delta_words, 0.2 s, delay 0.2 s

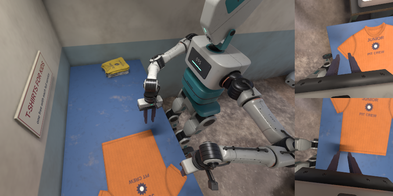R 66 709 434, 5 99 -16, -96 0 -29, 32. L 246 706 155, 0 100 0, -95 0 -30, 34. Base. Camera 858, 6 76 65, 100 -8 0

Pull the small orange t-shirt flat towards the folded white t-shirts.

R left 1 away 1 tipaway 0 L left 3 away 1 tipaway 0 B500500513
